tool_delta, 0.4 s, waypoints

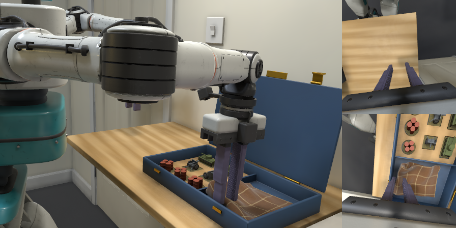R 121 319 650, -6 100 -4, 83 7 56, 25. L -124 257 1188, 0 100 -1, -59 0 81, 44. Base. Camera 364, 1 23 97, 100 -3 0

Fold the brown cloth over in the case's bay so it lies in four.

R500501514500500500490 L500500500 B500500500
